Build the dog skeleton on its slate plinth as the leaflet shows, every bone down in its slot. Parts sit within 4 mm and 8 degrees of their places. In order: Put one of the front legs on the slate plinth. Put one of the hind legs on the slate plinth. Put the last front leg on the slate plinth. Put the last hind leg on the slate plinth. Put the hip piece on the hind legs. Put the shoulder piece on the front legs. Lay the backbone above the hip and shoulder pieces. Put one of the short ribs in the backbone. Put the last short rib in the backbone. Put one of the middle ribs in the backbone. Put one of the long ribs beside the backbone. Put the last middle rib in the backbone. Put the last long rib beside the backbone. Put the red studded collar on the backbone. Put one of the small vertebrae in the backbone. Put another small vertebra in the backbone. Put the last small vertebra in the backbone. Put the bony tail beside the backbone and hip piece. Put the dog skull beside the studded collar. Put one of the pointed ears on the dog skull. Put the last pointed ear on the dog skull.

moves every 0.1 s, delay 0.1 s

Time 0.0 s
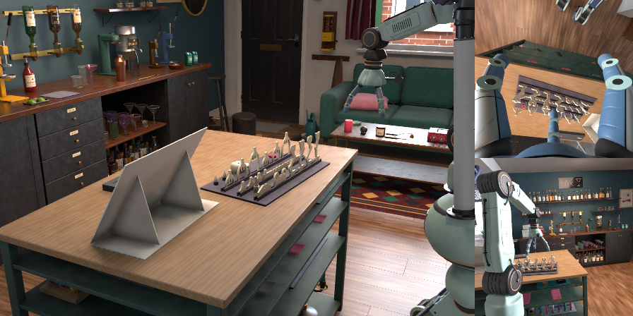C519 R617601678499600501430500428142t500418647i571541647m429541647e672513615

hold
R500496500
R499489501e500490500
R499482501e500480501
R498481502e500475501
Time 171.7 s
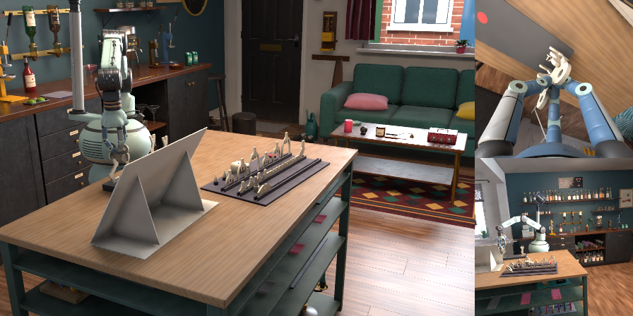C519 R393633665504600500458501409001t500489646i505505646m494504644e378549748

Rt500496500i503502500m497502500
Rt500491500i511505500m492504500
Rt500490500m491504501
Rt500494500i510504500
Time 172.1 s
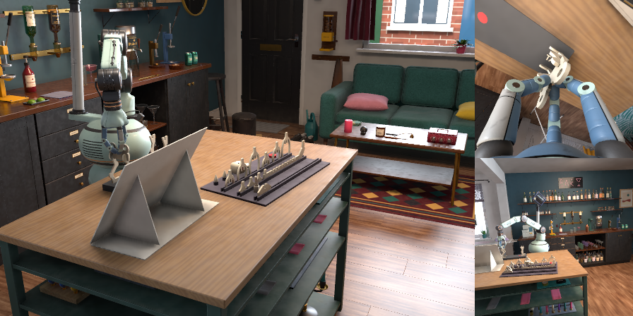C519 R393633665503600500458501409014t500482646i511508646m489507645e378549748

Rt500499500m495502501
Rm497501501
hold
hold
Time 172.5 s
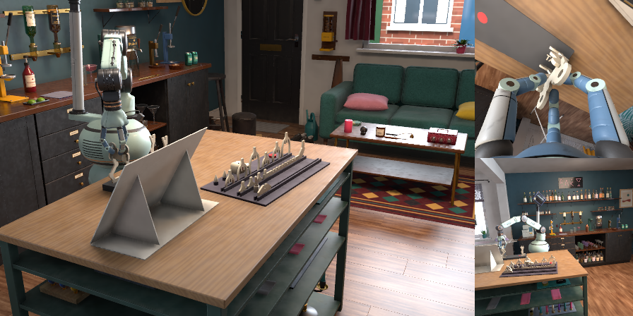C519 R393633665503600500458501409026t500479646i518511646m482510646e378549748

hold
R500498500
R500494500
R500487500
R500478500
R502474504
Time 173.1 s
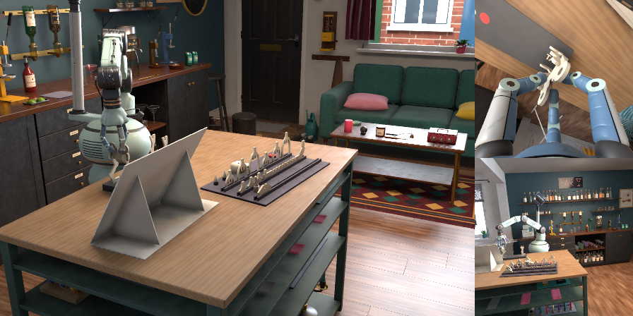C519 R393631665503600500458501409026t500479646i518511646m482510646e378548748

R506477511500498500500
R511483521500496500500
R518490533500494500500
R522497542500493500500
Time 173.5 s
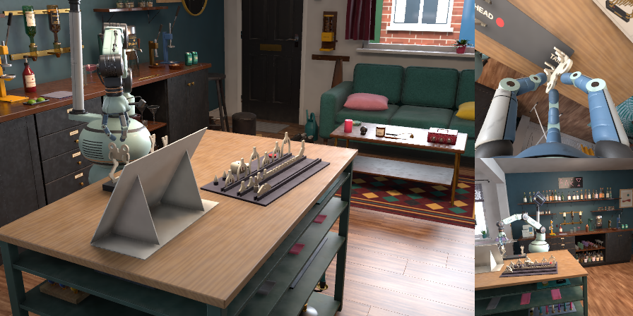C519 R397620671504600499461501408026t500479646i518511646m482510646e380537757

R525501547499493500500
R525502549499492500500
R525502549500492500500
R525503548500492500500
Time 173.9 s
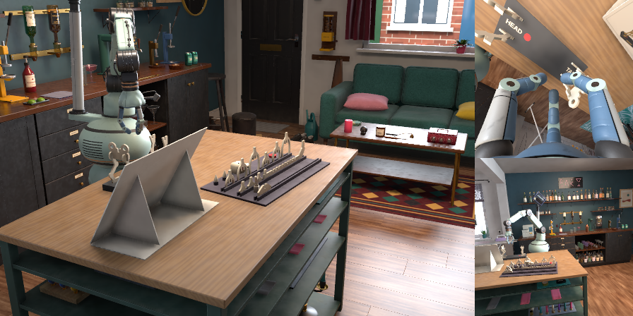C519 R408621692504600498472499404026t500479646i518511646m482510646e384525772

R526503549500491500500
R526502550500491500500
R526502549500492500500
R526503549500492500500
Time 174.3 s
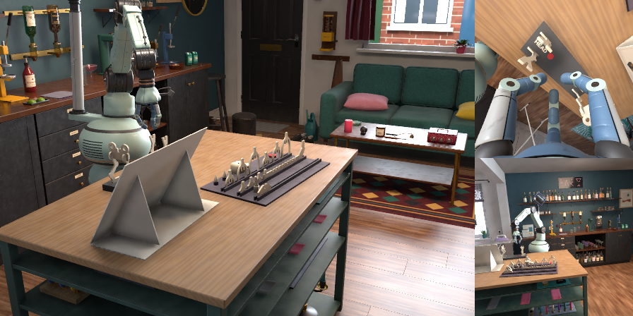C519 R419622713503600497485498401026t500479646i518511646m482510646e388517786

R525503548500492500500
R526503549500492500500
R526503549501492500500
R525503548500492499500
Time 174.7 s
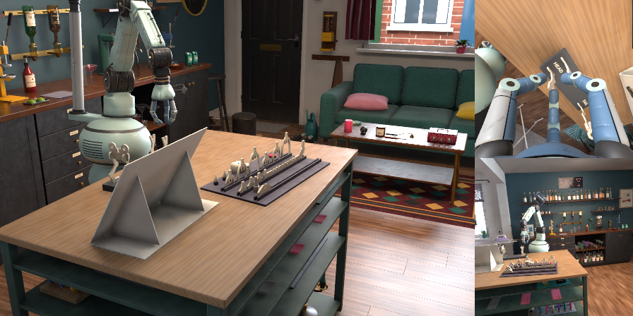C519 R430624734503600497497497400026t500479646i518511646m482510646e390513799

R525503548500492499500
R526502549500492500500
R526502548500492500500
R526503549500492500500
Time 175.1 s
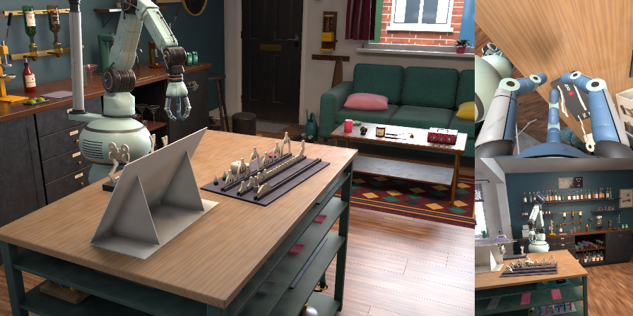C519 R442625755504600496509496400026t500479646i518511646m482510646e392511810

R525503549500492500500
R525503549500491500500
R526503548500491499500
R527503548500492499500
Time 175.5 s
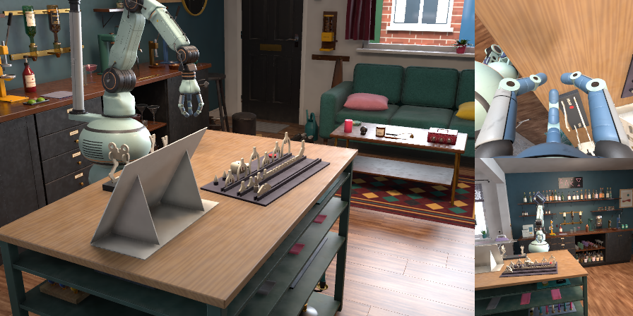C519 R453626777504600496522495403026t500479646i518511646m482510646e394511818

R526503549500492500500
R526503548500492500500
R527503549501492500500
R526503548501492500500
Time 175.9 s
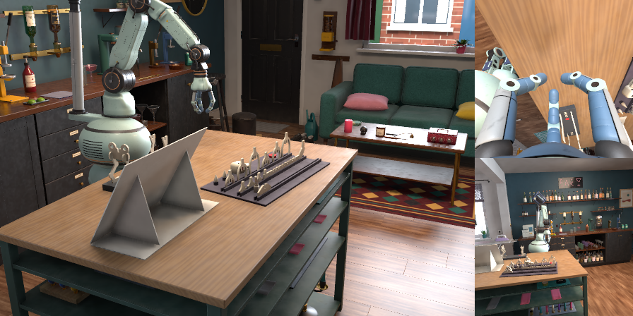C519 R464627798504600495533494406026t500479646i518511646m482510646e398512825

R526503548500491499500
R526503548500491499500
R526503549500492500500
R527503549500492500500
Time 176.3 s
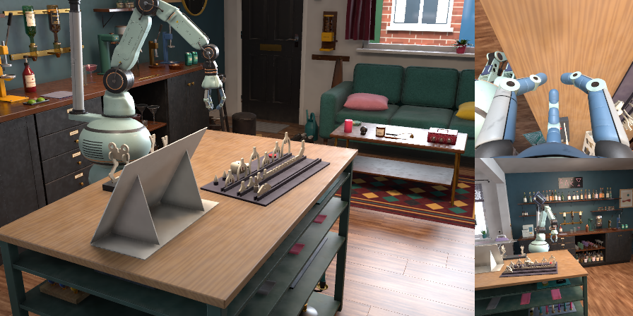C519 R475629819505600495545493411026t500479646i518511646m482510646e404515832

R526503548500492500500
R526503548500492499500
R526503548500492499500
R526504549500492500500
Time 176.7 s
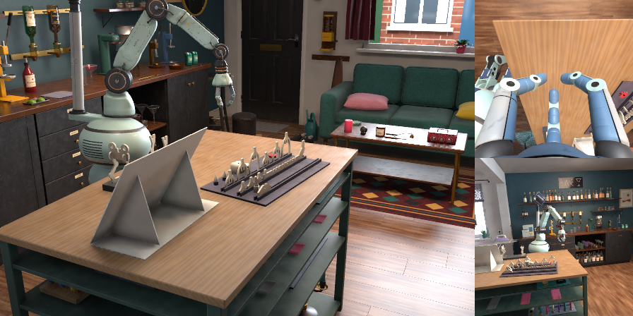C519 R487630840506600495556492417026t500479646i518511646m482510646e412521839

R526504548500492500500
R526504549500491500500
R526503549500491500500
R526503549500492499500
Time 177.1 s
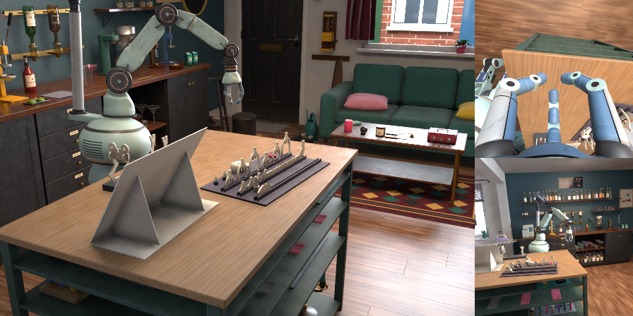C519 R498631862505600494566492425026t500479646i518511646m482510646e421530848

R526503549500492499500
R526503548500492500500
R526504548500492500500
R525504547500492499500
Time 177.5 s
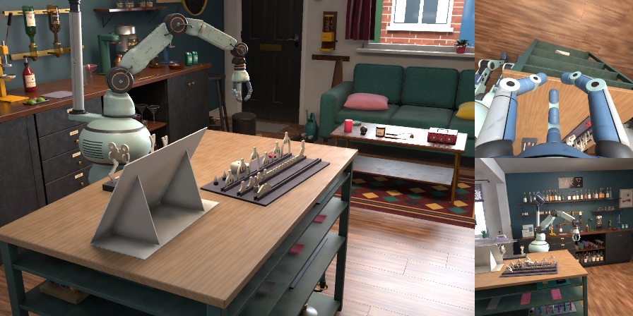C519 R508632880506600494573492432026t500479646i518511646m482510646e428540856

R523503544500492499500
R519502535500494499500
R513502525500496499500
R508501514
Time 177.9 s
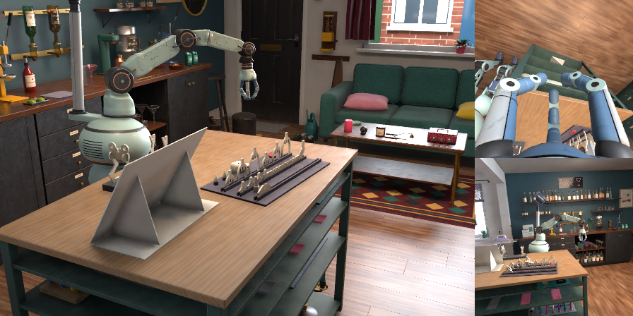C519 R518634898507600494580491441026t500479646i518511646m482510646e436558865

R503500505501499500500
hold
hold
hold
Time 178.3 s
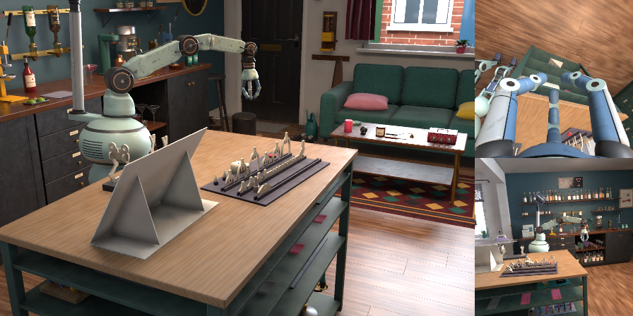C519 R520634902507600494581491442026t500479646i518511646m482510646e438564867

B503500500
B511500500
R501500501 B522501500
B533502500
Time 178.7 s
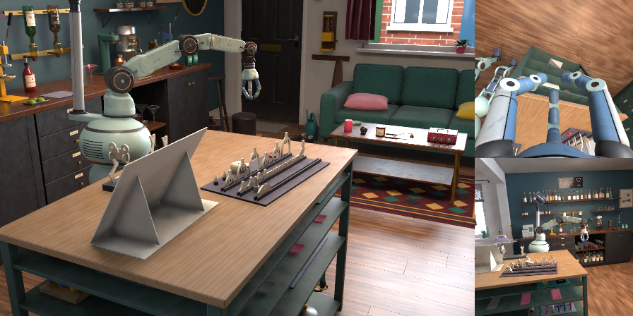C519 R521633904507600495581491442026t500479646i518511646m482510646e440563871

B543502501
B552502501
B558502500
B562502500
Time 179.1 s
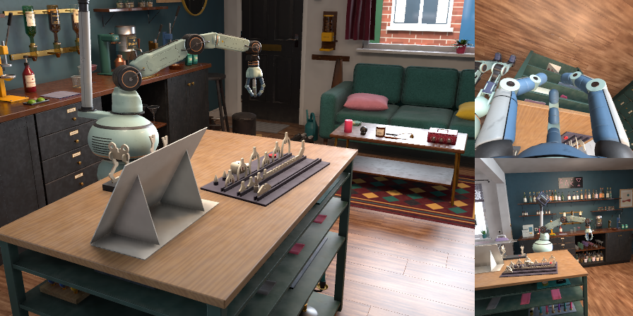C519 R529634923507600495581491443026t500479646i518511646m482510646e449563890

B565502501
B567503501
B565503500
B562502500
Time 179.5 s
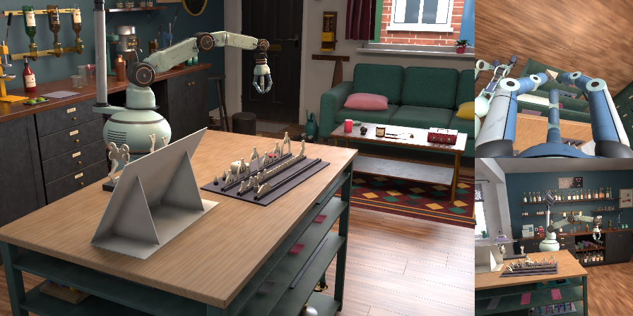C519 R541634949507600495581491443026t500479646i518511646m482510646e461563917

B556502501
B549502501
B541502500
B532501500
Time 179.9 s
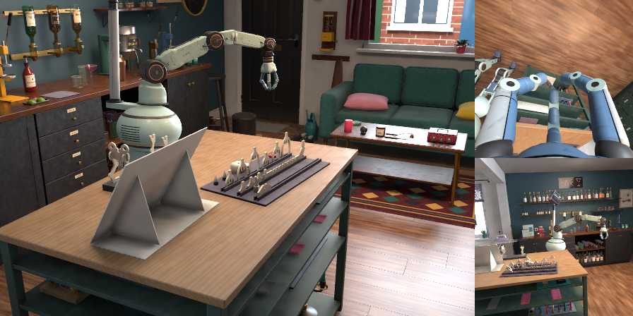C519 R551634971507600494582491443026t500479646i518511646m482510646e470564937

B521501500
B509500500
B503500497
B503500492
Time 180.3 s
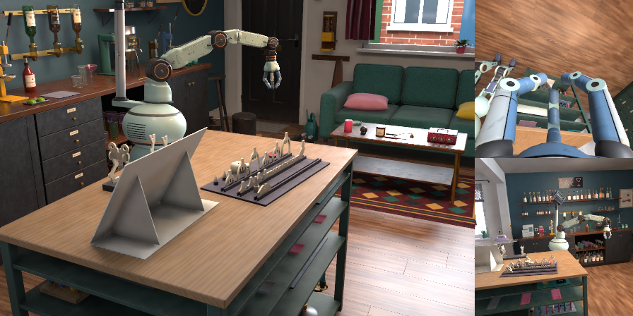C519 R554634978507600494582491443026t500479646i518511646m482510646e473564942

B507500485
B511500478
B515500471
B519500464
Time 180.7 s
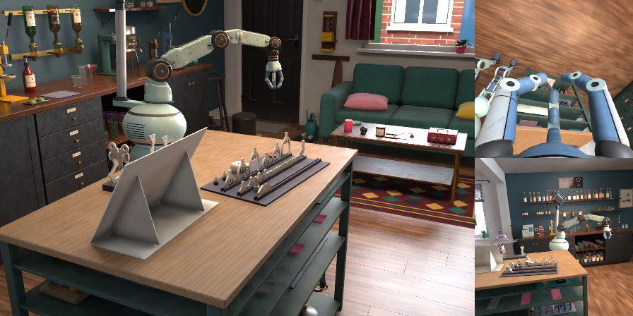C519 R559634972507600494578491439026t500479646i518511646m482510646e477563941

B522500458
B524500453
B527499446
B529499441
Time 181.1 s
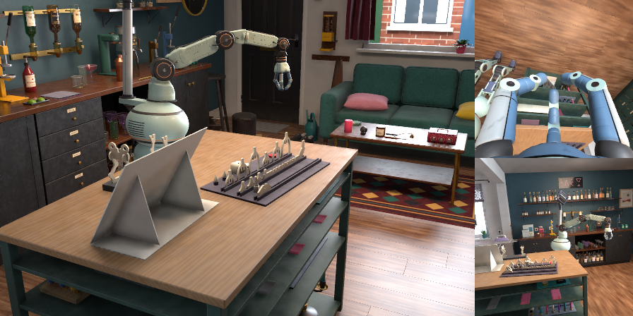C519 R572634959506600493570491429026t500479646i518511646m482510646e486563938

B531499437
B534498432
B536498428
B538498424
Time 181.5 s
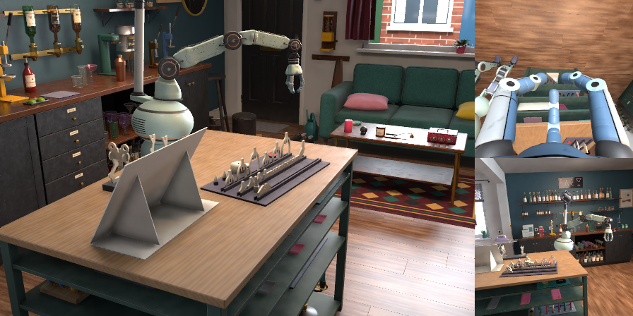C519 R586634935505600492554491417026t500479646i518511646m482510646e499563932

B539498422
B540498419
B541498416
B541498416
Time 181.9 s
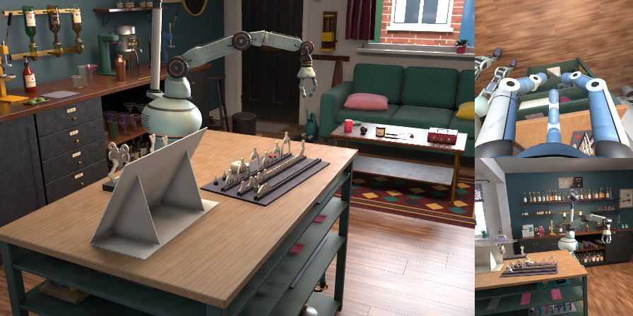C519 R598634904503600492533491406026t500479646i518511646m482510646e513564921

B542497416
B543497414
B542498415
B541498416
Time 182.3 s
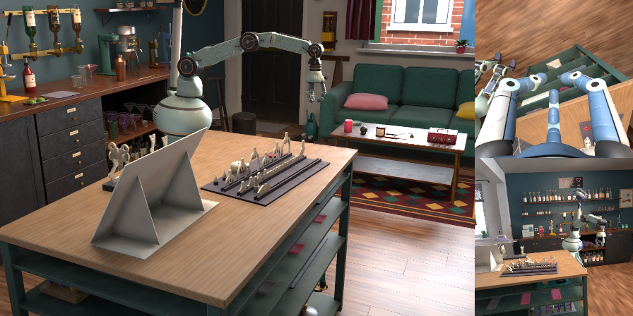C519 R602634868500600491508491401026t500479646i518511646m482510646e523564906

B540498419
B540498420
B538498423
B537498426
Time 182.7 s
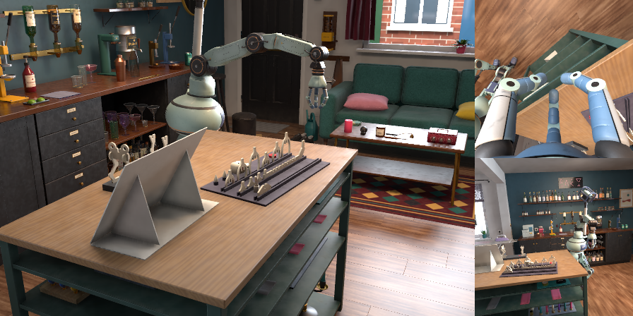C519 R597634838499600491486491401026t500479646i518511646m482510646e528564894

B534498431
B532499435
B531499439
B528499444
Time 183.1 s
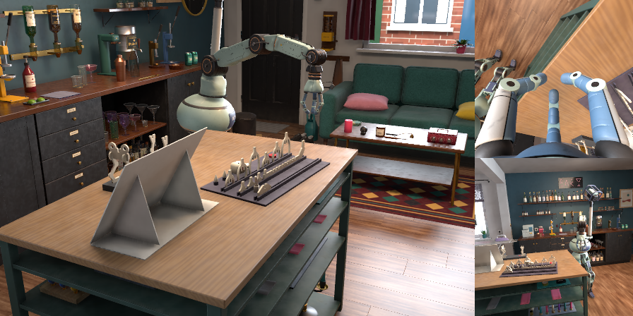C519 R585634807496600492464491407026t500479646i518511646m482510646e532564877

B525499449
B522500455
B519500462
B516500469
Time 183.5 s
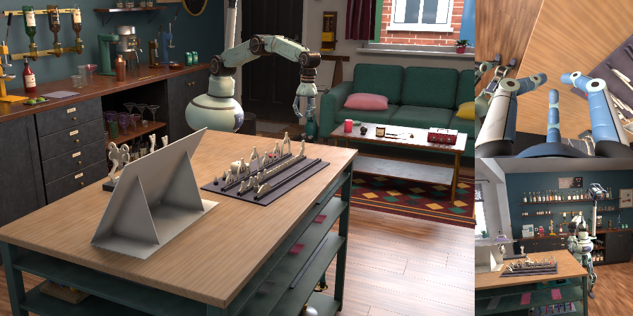C519 R576634791495600492452491413026t500479646i518511646m482510646e532564869

B512500475
B509500482
B505500489
B503500495
